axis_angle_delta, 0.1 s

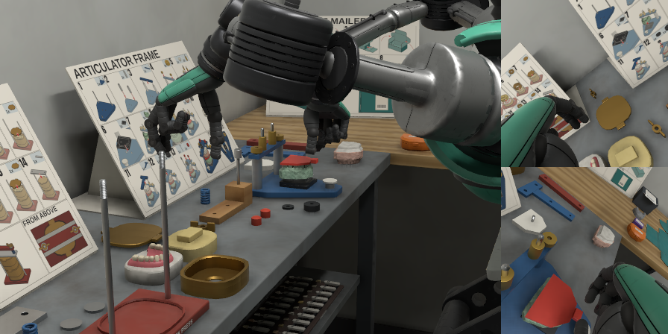R 444 -263 76, 5 8 -100, 4 -100 -7, 12, tips 17 28 106, 17 66 108, 7 43 74, -10 40 66, -22 39 59. L 524 114 174, 0 0 -100, -100 1 0, 73, tips 15 -3 125, 24 -91 126, 6 -91 125, -10 -40 66, -22 -39 60. Base. Camera -30 1198 479, 37 -89 -27, -92 -38 -1

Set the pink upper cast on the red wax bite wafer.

right position: -0.1 0.0 1.7; rotation: -0.85 0.48 -0.21 0.1; gripper: 1.2; thumb: 0.0 0.0 0.1; index: 0.0 0.0 0.0; middle: 0.0 0.0 0.1; ring: 0.0 0.0 0.0; little: 0.0 0.0 -0.1
left gripper: 7.3; thumb: 0.0 0.0 0.0; index: 0.0 0.0 0.0; middle: 0.0 -0.1 0.0; ring: 0.0 0.0 0.0; little: 0.0 0.0 0.0
